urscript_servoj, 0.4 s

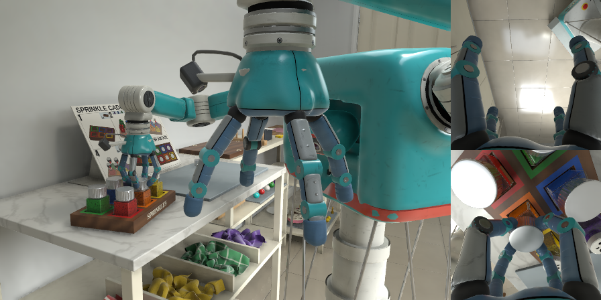R joints 61 49 -48 95 75 -101 164, 495 -247 88, 0 0 -100, -37 -93 0, 35, tips 0 -23 122, 24 0 123, 0 25 123, -24 0 122. L joints 58 79 -29 113 -80 111 -41, 393 371 237, 0 0 -100, 0 -100 0, 126, tips 0 73 123, 73 0 123, 0 -73 123, -73 0 123. Torso joints 405. Base. Camera 515 646 335, -27 -95 -18, -96 27 1
servoj([1.0687, 0.8534, -0.8362, 1.6526, 1.3123, -1.7577, 2.8558]) # right
rq_move(185) # right
set_thumb([0.000, -0.023, 0.122]) # right
set_index([0.024, 0.000, 0.123]) # right
set_middle([0.000, 0.025, 0.123]) # right
set_ring([-0.024, 0.000, 0.122]) # right
servoj([1.0118, 1.3754, -0.5083, 1.9805, -1.3989, 1.9359, -0.7129]) # left
rq_move(0) # left
set_thumb([0.000, 0.073, 0.123]) # left
set_index([0.073, 0.000, 0.123]) # left
set_middle([0.000, -0.073, 0.123]) # left
set_ring([-0.073, 0.000, 0.123]) # left
set_torso([0.405])
set_base([0.000, 0.000, 0.0000])

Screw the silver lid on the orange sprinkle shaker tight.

servoj([1.0798, 0.8613, -0.8516, 1.6584, 1.3166, -1.7481, 2.6397]) # right
rq_move(179) # right
set_thumb([0.000, -0.026, 0.122]) # right
set_index([0.027, 0.000, 0.123]) # right
set_middle([0.000, 0.027, 0.123]) # right
set_ring([-0.026, 0.000, 0.122]) # right
set_base([0.000, 0.000, -0.0002])
